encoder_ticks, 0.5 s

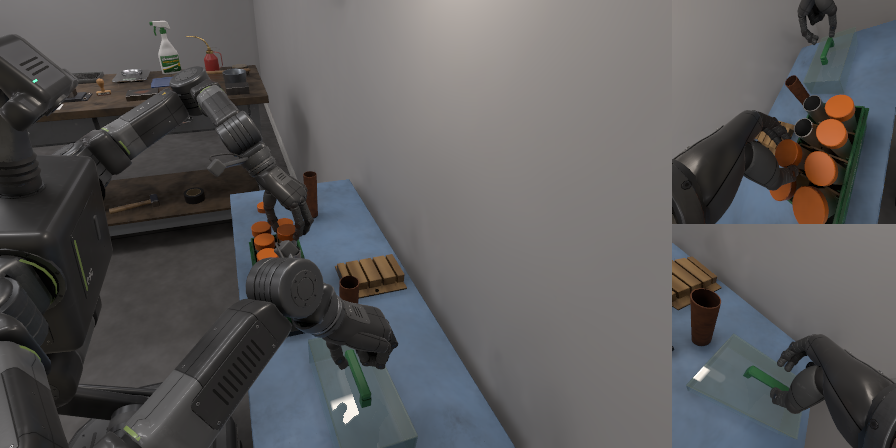R joints 102 67 -81 111 -110 74 -136, 530 -306 137, 0 0 -100, 100 3 0, 34, tips 15 22 124, 24 71 125, 6 71 125, -10 40 66, -21 39 60. L joints 121 36 -99 114 83 -58 44, 473 27 162, 0 -1 -100, -76 64 -1, 38, tips 15 -20 124, 24 -73 125, 6 -73 125, -10 -42 56, -22 -42 51. Torso joints 191. Base. Camera 398 -667 659, 21 79 -57, 97 -26 0
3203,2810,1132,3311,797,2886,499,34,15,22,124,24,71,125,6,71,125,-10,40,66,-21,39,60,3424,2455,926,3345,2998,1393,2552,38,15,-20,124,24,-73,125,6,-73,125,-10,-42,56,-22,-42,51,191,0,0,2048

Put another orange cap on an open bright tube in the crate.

3203,2810,1132,3311,797,2886,499,34,15,22,124,24,71,125,6,71,125,-10,40,67,-21,39,60,3405,2455,916,3354,2967,1404,2567,44,15,-17,124,24,-77,125,6,-76,125,-10,-42,56,-21,-42,51,191,0,0,2048
